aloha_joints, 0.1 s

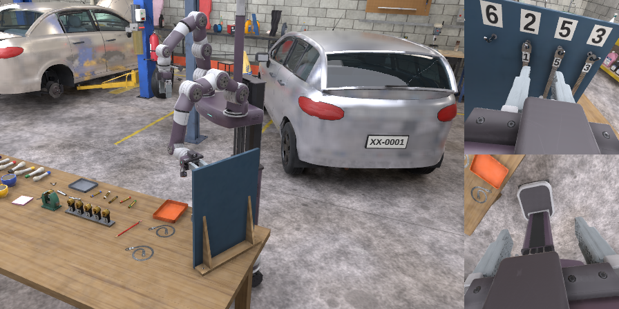R joints -16 6 -6 129 0 51 16, 334 -110 588, 0 0 -100, 0 -100 0, 94. L joints 15 57 31 78 88 -83 -13, 394 509 410, -20 97 -12, 98 20 0, 34. Torso joints 995. Base. Camera 1002 1771 1135, -46 -78 -42, -87 49 3
[0.269, 0.999, 0.549, 1.361, 1.531, -1.440, -0.235, 0.37, -0.283, 0.105, -0.112, 2.257, -0.001, 0.893, 0.284, 1.00, 0.995, 0.000, 0.000, 0.000]

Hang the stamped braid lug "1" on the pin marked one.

[0.318, 0.965, 0.595, 1.417, 1.483, -1.447, -0.164, 0.37, -0.285, 0.106, -0.112, 2.256, -0.001, 0.893, 0.285, 1.00, 0.995, 0.000, 0.000, 0.000]
